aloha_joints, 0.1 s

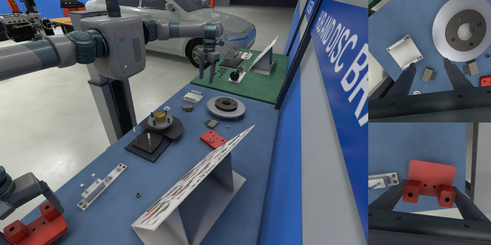R joints 65 96 -79 90 -87 77 9, 382 -742 72, -1 0 -100, -27 -96 0, 112. L joints 89 45 -81 123 -86 97 -34, 501 199 181, 0 0 -100, 92 -38 0, 71. Torso joints 681. Base. Camera 838 -722 607, -36 70 -62, 88 48 2
[1.551, 0.788, -1.412, 2.146, -1.508, 1.700, -0.602, 0.55, 1.139, 1.683, -1.373, 1.569, -1.526, 1.345, 0.157, 0.87, 0.681, 0.000, 0.000, 0.000]

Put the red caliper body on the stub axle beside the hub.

[1.550, 0.789, -1.412, 2.146, -1.508, 1.699, -0.603, 0.55, 1.264, 1.714, -1.291, 1.695, -1.533, 1.536, 0.005, 0.79, 0.682, 0.000, 0.000, 0.000]
